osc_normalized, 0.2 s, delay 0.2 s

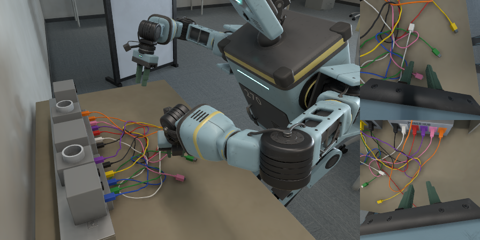R 448 -362 194, 28 10 -96, 33 -94 0, 32. L 453 11 90, -15 -42 -90, -94 33 1, 32. Base. Camera 738 686 680, -34 -77 -53, -91 41 0

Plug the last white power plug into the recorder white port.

[0.000, 0.000, 0.000, 0.000, 0.000, 0.000, 0.42, 0.000, 0.000, 0.000, 0.000, 0.000, 0.000, 0.42, 0.017, -0.171, -0.001]
